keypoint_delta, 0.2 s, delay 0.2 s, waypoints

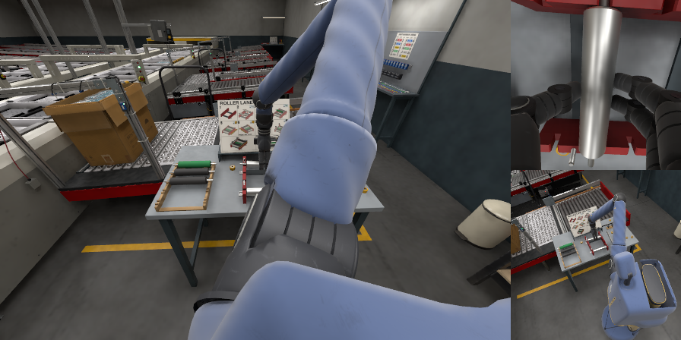R 43 577 820, 1 100 -1, 4 -1 -100, 33, tips 0 -27 175, 15 29 178, -15 28 177. Base. Head -74 37. Camera 653, 0 60 80, 100 0 0

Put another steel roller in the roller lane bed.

R499504502503500485501500515t500524491i500477492m500478492 B500500500 E504501
